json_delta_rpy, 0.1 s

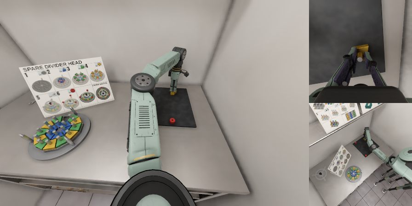R 878 -161 58, 0 0 -100, 95 -32 0, 21. Base. Camera 239 -2 508, 73 -2 -68, -2 -100 0

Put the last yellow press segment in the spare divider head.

{"arm": {"grip": 0.05}}
